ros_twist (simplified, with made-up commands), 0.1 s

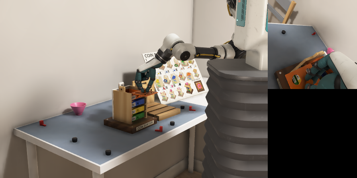R 351 -335 176, 6 1 -100, 99 -10 6, 4, tips 15 38 125, 24 56 126, 7 57 126, -10 42 60, -22 40 54. Base. Camera 380 1018 516, 1 -97 -24, -100 -1 -1

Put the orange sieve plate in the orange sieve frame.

twist: {linear: {x: 0.108, y: -0.088, z: -0.001}, angular: {x: 0.00, y: 0.00, z: 0.00}}
gripper: {position: 0.000}
thumb: {thumb_x: 0.000, thumb_y: 0.000, thumb_z: 0.000}
index: {index_x: 0.000, index_y: 0.000, index_z: 0.000}
middle: {middle_x: 0.000, middle_y: 0.000, middle_z: 0.000}
ring: {ring_x: 0.000, ring_y: 0.000, ring_z: 0.000}
little: {little_x: 0.000, little_y: 0.000, little_z: 0.000}
cmd_vel: {linear: {x: 0.000, y: 0.000}, angular: {z: 0.00}}
